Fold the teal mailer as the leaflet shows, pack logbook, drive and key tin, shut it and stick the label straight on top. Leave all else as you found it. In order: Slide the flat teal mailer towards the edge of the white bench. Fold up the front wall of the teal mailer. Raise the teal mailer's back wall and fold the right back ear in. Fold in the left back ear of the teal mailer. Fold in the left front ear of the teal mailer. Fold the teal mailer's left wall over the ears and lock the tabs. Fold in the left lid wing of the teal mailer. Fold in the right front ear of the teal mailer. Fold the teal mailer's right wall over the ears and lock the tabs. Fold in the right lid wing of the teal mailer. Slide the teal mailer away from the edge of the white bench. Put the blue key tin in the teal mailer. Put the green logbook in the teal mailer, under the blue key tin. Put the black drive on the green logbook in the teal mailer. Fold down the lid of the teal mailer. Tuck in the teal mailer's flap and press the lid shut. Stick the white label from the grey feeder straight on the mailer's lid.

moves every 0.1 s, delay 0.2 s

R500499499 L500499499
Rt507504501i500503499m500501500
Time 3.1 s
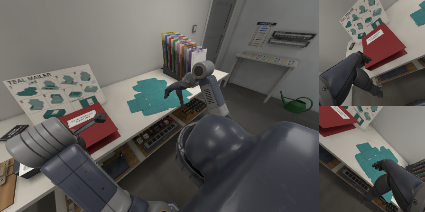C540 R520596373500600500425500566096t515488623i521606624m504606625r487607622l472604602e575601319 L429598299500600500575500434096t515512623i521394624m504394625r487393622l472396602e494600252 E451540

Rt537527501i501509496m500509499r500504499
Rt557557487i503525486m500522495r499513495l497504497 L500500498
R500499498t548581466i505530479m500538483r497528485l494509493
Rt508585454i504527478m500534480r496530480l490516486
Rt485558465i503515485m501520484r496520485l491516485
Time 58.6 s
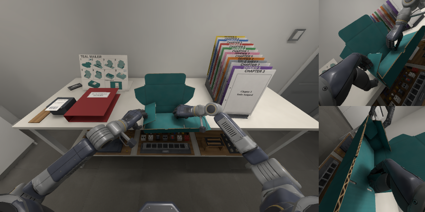C541 R531631370487588547404478515002t510540622i520555623m504557624r487556621l473558609e599610281 L477615346524589540453546425038t516475623i519420625m504424625r488421622l473419609e389606268 E500541

L505513500491501523500i502505500m500499500
L503515500491501521500t500505500i503501500m500495501r500496500l500496500
L498515500491507513500m501494501
L495515500491510505500m501494502e495488501
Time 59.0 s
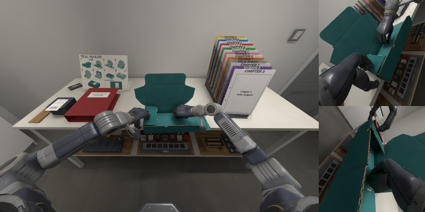C541 R531631371487587547404478515001t510540622i520556623m504557624r487556621l473558609e599610281 L478616346500596529440523423048t515484625i520420625m503422624r488421622l473419609e392593286 E500541

L495515501493506502500
Lm501498502
Li502506501
L498515500m501499503
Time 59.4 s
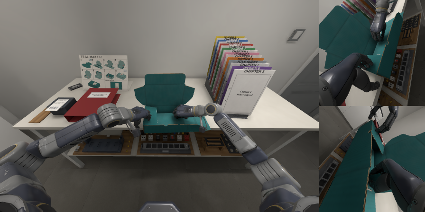C541 R531631371487587547404477515001t510540622i520556623m504557624r487556621l473558609e598610281 L477616346498597525432517429057t515488625i521415625m504417624r488418622l472415609e390589286 E500541

L498515500495499504500t500504500i502502501m501495503r500496500l501498500
L500513499495495504500m501494502
L503511498496492505500i501502500m501494502l500498500
L505510498496490505500l499498500
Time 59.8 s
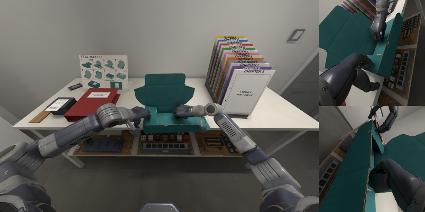C541 R531631371487587547404477515001t510540622i520556623m504557624r487556621l473558609e598610281 L477616346497597524434516426061t515491625i522415626m504416625r488415622l473414609e390589287 E500541

L505508499497489505500t500495500i500505500m500503501r500505500l499505500
L505508499498487505500t500495500i500505500m500505500l500505500
L505509499500485504500i500505500r500505500l500504500
L504509500501483503500t500497500i500504500m500506499r500503500l500502500
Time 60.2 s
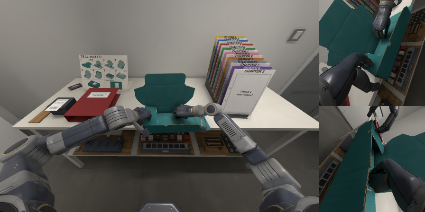C541 R531631371487587547404477515001t510540622i520556623m504557624r487556621l473558609e598610281 L479616345489597523447514416058t515488625i521417625m504414626r488418622l472417609e396588293 E500541

L504509500501483503500m500505499l500501500e524499521
L504509501501483503500t500499499i500501500m500501499
L503508502503485502500t500495499i500504500m500501499r500503500l500503500
L500506502506493497500t500490499i501506500m500502500
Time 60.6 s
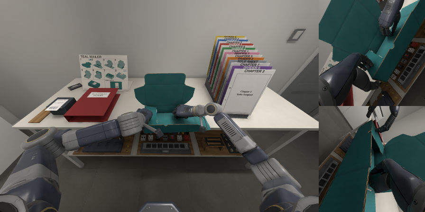C541 R531631371487587547404477515001t510540622i520556623m504557624r487556621l473558609e598609281 L481615344482595525468518407051t515485624i520420625m504419625r488421622l472419609e405588302 E500541

L498505501509501492500t500489499i501506500m500503500
L497502500511505490500t500491499i501506500m500504500
L498500500512506490500m500503500e476512474
L498499499512508489500t500500501i500501500l500499500
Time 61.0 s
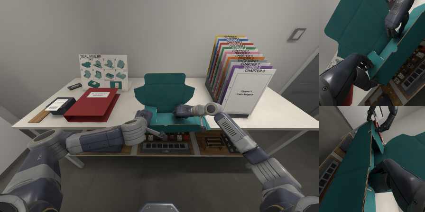C541 R531631370487588547404477515001t510540622i520556623m504557624r487556621l473558609e599609281 L482616344490592538473534410036t515475623i521426625m504422625r488423622l472422609e402592297 E500541

L497498499511509488500t500506501i500497500m499500500r500499500
L497498499510509487500t500508501i500495501
L498499499509509489500t500507500l500499500
L499500500505505494500t499505500i500497500
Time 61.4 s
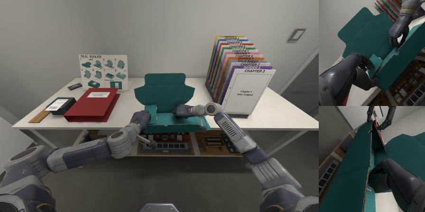C541 R531631370487588547404477515001t510540622i520556623m504557624r487556621l473558609e599609281 L482615344512584553470554421042t516480624i521424625m504423625r488423622l472421609e391598281 E500541

Lt499503500
R496518498
hold
hold
Lt500499500i500501500
